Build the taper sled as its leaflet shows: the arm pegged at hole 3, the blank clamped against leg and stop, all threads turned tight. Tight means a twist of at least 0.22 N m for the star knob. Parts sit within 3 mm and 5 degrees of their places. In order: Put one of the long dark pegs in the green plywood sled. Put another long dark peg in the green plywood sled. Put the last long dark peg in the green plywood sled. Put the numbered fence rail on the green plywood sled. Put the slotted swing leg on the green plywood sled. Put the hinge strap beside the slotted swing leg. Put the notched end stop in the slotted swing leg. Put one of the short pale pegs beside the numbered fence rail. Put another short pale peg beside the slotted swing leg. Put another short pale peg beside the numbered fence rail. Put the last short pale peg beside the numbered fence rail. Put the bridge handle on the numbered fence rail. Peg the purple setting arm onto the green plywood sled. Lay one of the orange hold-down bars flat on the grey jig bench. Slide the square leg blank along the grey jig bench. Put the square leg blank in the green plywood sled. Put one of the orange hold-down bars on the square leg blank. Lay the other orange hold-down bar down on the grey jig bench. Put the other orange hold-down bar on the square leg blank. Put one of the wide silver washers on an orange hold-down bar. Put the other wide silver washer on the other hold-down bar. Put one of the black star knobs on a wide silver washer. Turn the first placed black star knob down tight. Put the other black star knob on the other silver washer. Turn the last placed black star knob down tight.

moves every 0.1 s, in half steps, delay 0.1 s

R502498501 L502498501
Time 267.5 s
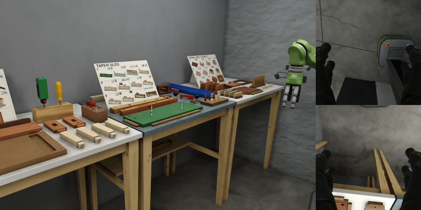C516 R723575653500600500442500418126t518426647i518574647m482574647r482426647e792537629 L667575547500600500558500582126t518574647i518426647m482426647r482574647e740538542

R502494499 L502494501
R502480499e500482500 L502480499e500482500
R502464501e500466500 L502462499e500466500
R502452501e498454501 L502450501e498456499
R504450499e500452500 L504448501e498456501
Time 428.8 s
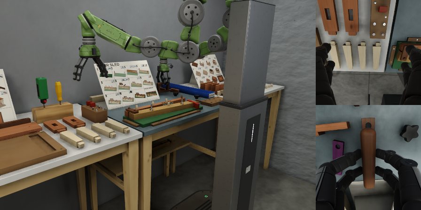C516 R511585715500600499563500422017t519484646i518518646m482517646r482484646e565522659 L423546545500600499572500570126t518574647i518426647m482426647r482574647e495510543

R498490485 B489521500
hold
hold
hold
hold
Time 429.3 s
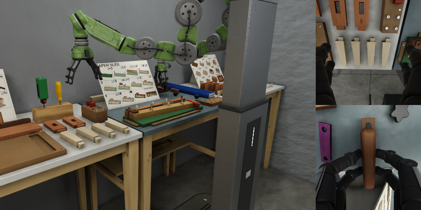C516 R508584705500600500563500422017t519484646i518518646m482517646r482484646e562522650 L419547534501600501572499570126t518574647i518426647m482426647r482574647e492510534

hold
hold
hold
hold
hold
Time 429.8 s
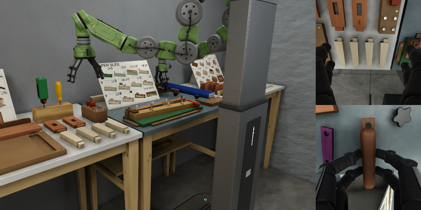C516 R508584706500600500563500422017t519484646i518518646m482517646r482484646e562522650 L420546535500600500572500570126t518574647i518426647m482426647r482574647e492510535

hold
R509480505
R519458499
R551458489 L504498495
R579472477500498500500
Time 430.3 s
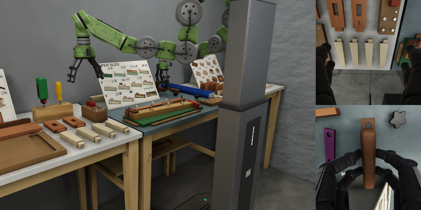C516 R511579706500600500563500422017t519484646i518517646m482517646r482484646e563522650 L419546537500600500572500570126t518574647i518426647m482426647r482574647e492510535

R564484443
R530490411498498499500
R496492397499496498500
R474492395
R466492393
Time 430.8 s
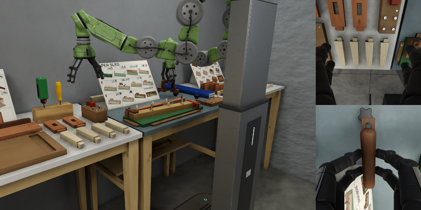C516 R521575689499600501564501423017t519484646i518518646m482517646r482484646e574531636 L420546536500600500572500570126t518574647i518426647m482426647r482574647e492510535

R466490393496498499500
R466490393
R466490393498498499500
R468490393
R467490395498498501500
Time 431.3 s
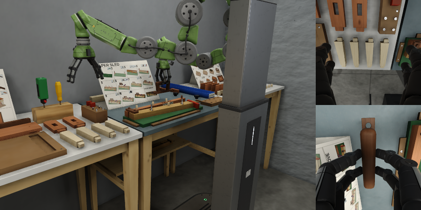C516 R509573657500600501566500425017t519484646i518518646m482517646r482484646e574533622 L419546536500600500572500570126t518574647i518426647m482426647r482574647e492510535

R465490395498496499500
R465488395
R467490395
R467490395498498501500
R467488395t499524488
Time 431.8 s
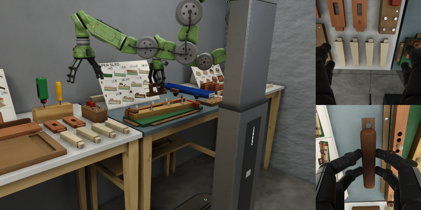C516 R499571628501600500567500426017t519484646i518518646m482517646r482484646e571533612 L419546536500600500572500570126t518574647i518426647m482426647r482574647e492510535

R469488396499498502500
R467490395
R467490395498498501500 L504498499
R468488400
R470490406498498499500
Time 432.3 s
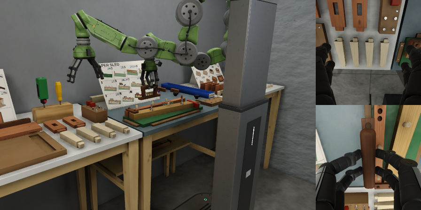C516 R490568602500600500568500427017t518484646i518517646m482517646r482484646e563531603 L420546536500600500572500570126t518574647i518426647m482426647r482574647e492510535

R482504432
R492514462499498502500
R498512487
hold
hold
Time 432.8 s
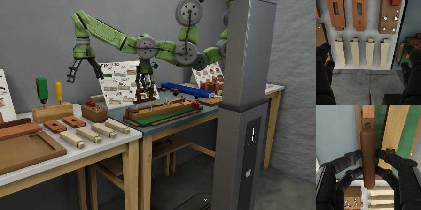C516 R485570586500600500569500428017t518484646i518517646m482517646r482484646e558531596 L419546536500600500572500570126t518574647i518426647m482426647r482574647e492510535

hold
R504498499
hold
R502500499
R503504497499500502500
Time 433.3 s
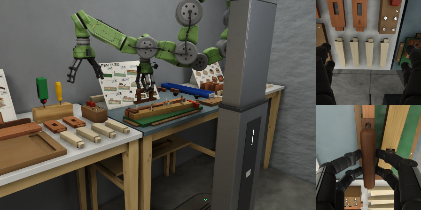C516 R485570586500600500569500428017t518484646i518517646m482517646r482484646e558532596 L420546536500600500572500570126t518574647i518426647m482426647r482574647e492510535

R504506495
R504508495499500502500
R503508497
R504508499
R504510501
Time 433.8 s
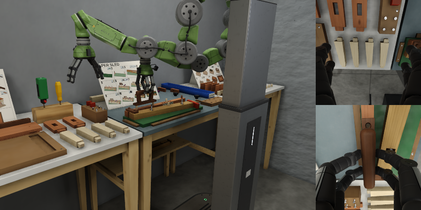C516 R485572585499600500569500428017t518484646i518517646m482517646r482484646e559533596 L420546536500600500572500570126t518574647i518426647m482426647r482574647e492510535

R502510501
R502508499
R504510499
R504510499
R504508501
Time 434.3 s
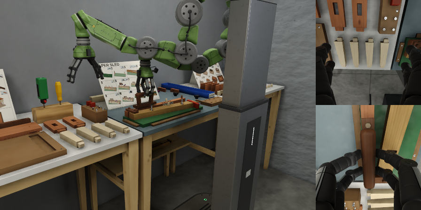C516 R485576585499600500569501428017t518484646i518517646m482517646r482484646e559535596 L420546536500600500572500570126t518574647i518426647m482426647r482574647e492510535

R502508501
R502510499
R502506499
hold
hold
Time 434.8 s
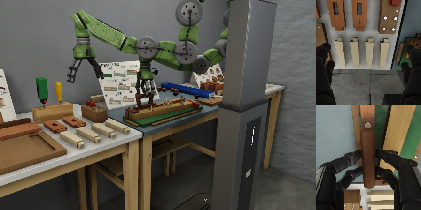C516 R485578585499600500569501428017t518484646i518517646m482517646r482484646e560536596 L420546536500600500572500570126t518574647i518426647m482426647r482574647e492510535

hold
Rt500513495i500480492m500480492r500520492
Rt500499500i500499500m500499500r500501500
R504502501i500501500m500501500r500499500
R504502501t500499500i500501500m500501500r500499500
Rt500499500i500501500m500501500r500499500
Rt500498500i500502500m500502500r500498500
Rt500493500i500506500m500506500r500493500
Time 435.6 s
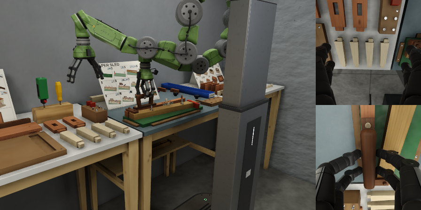C516 R485578585499600500569500428023t518481646i518520647m482520647r482481647e560536596 L419546536500600500572500570126t518574647i518426647m482426647r482574647e492510535

R504494499
R504476499i500504500m500504500
R502458501i500501500
R502452501
R504458501
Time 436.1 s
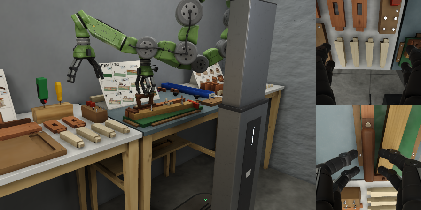C516 R485572585498600500569501428035t518475646i518526647m482526647r482475647e559534596 L420546536500600500572500570126t518574647i518426647m482426647r482574647e492510535

R504474499
hold
Re498490499 Le498502499
hold
hold
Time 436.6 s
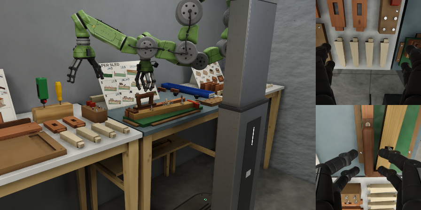C516 R485568585499600500569500428035t518475646i518525647m482526647r482475647e558530596 L420546536500600500572500570126t518574647i518426647m482426647r482574647e492510535

hold
B507498500
B518494500
B530490501
B539488501
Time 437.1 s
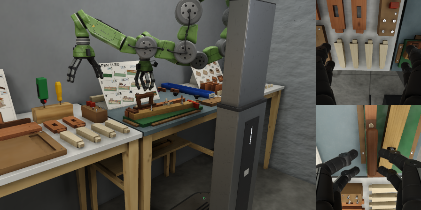C516 R484567588498600500569501428035t518475646i518525647m482526647r482475647e557530599 L418546539500600501572499570126t518574647i518426647m482426647r482574647e490510538

B545486500
B545485500
B540487500
B532490500
B521493500
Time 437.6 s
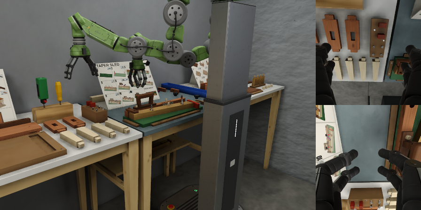C516 R471568613499600499569500428035t518475646i518525647m482526647r482474647e546530621 L406547564501600499572500570126t518574647i518426647m482426647r482574647e480510559

B509497500
hold
hold
hold
hold
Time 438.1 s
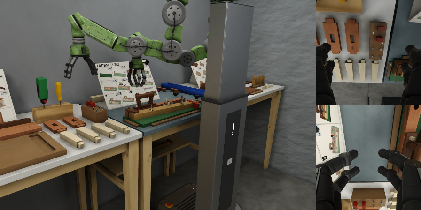C516 R471567614499600500570501428035t518475646i518525647m482526647r482474647e544530625 L405546564500600500572500570126t518574647i518426647m482426647r482574647e478510564

hold
hold
hold
hold
hold
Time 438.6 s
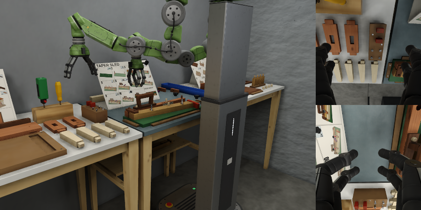C516 R470568615499600499569500428035t518475646i518525647m482526647r482474647e544530626 L405546566500600500572500570126t518574647i518426647m482426647r482574647e477510564

R516502517500502500500t500499501i500501500m500501500r500499500
R528508539500504500500
R543514562500506500500t500499500
R554516580500506500500
R561518586500508500500
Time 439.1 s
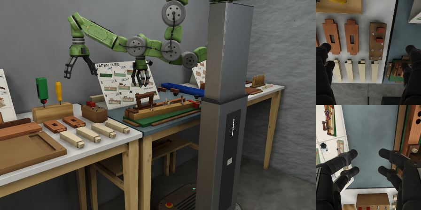C516 R477570625499600500567501426037t518474647i518526647m482527647r482474647e549533629 L405546565501600500572500570126t518574647i518426647m482426647r482574647e477510564

R563518586501508498500
R562518588501508498500
R562520588502508499500
R562522588502508499500
R562520590501508498500
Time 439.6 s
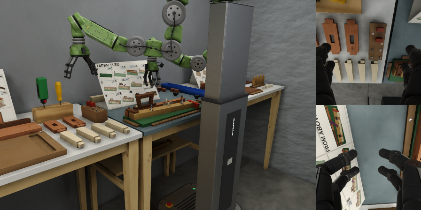C516 R494575649498600500561501421037t518473646i518526647m482527647r482474647e565538637 L405546565500600500572500570126t518574647i518426647m482426647r482574647e477510564

R564520591501508498500
R564520591502508499500
R564520589502508499500
R562520590502508499500
R552520594501510498500
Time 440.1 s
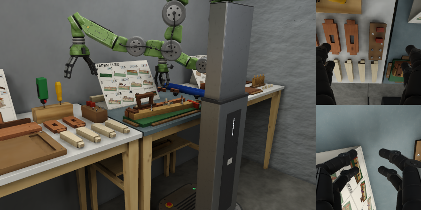C516 R510581674499600499555500416037t518473646i518526647m482527647r482474647e576541640 L405546565500600500572500570126t518574647i518426647m482426647r482574647e477510564

R539520598501510498500
R512522603502508499500
R485522604502508501500
R460518597502508501500
R443516590502506501500
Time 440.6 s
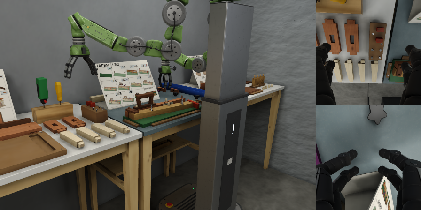C516 R514587701500600499548499412037t518473646i518526647m482527647r482474647e572542650 L405546565500600500572500570126t518574647i518426647m482426647r482574647e477511564

R434514585504506501500e433458568 Le500502500
R433512583504506501500
R433512581504506501500
R439514576503506503500
R458518554
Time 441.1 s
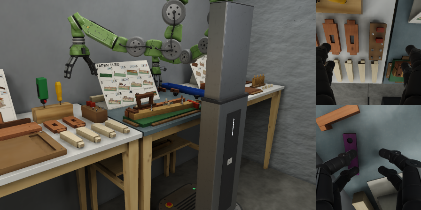C516 R496592723501600499543498410037t518473646i518526647m482527647r482474647e553531669 L405546565500600500572500570126t518574647i518426647m482426647r482574647e477511564

R477522529503502503500
R493514510
hold
hold
hold
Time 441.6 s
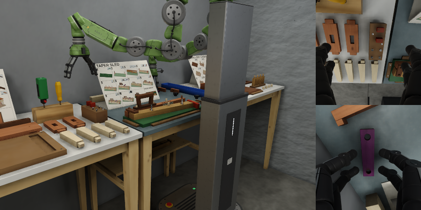C516 R491596729500600500541500409037t518473646i518526647m482527647r482474647e547525676 L405546565500600500572500570126t518574647i518426647m482426647r482574647e477511564

R500498500
hold
R502508501
R499524502
R499532502
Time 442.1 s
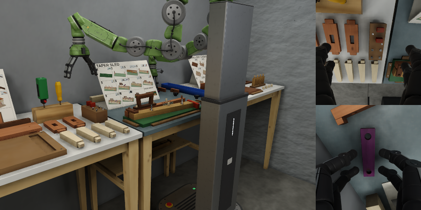C516 R490597730500600500542500409037t518473646i518526647m482527647r482474647e547525676 L405546565500600500572500570126t518574647i518426647m482426647r482574647e477511564

R502530501499500502500
R504522499
R504510499
hold
hold
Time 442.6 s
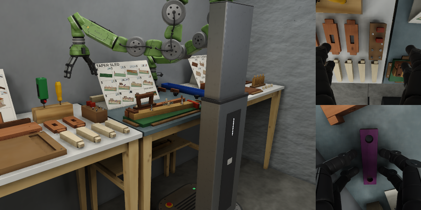C516 R490603730500600500541500409037t518473646i518527647m482527647r482474647e545524678 L405546565500600500572500570126t518574647i518426647m482426647r482574647e477511564

Rt500504500i500495500m500495500r500505500
hold
Rt500504500i500495500m500495500r500505500
Rt500504500i500495500m500495500r500505500
Rt500504500i500495500m500495500r500505500
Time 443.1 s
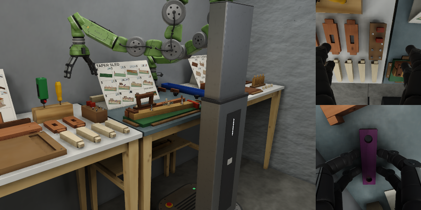C516 R490603730500600500541500409030t518477646i518523647m482522647r482478647e545524678 L405546565500600500572500570126t518574647i518426647m482426647r482574647e477511564

Rt500504500i500495500m500495500r500502500
Rt500502500i500496499m500496499r500504499
Rt500507498i500488496m500488496r500512496
Rt500512495i500481492m500481492r500519492
Rt500514495i500480492m500480492r500521492
Rt500513495
Rr500520492
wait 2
R502478499
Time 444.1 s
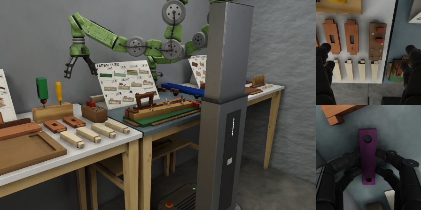C516 R490603730500600500541500409023t518481646i518519646m482519646r482481646e545524678 L405546565500600500572500570126t518574647i518426647m482426647r482574647e477511564

R502458499
R502452499
R504456499
R504472499
hold
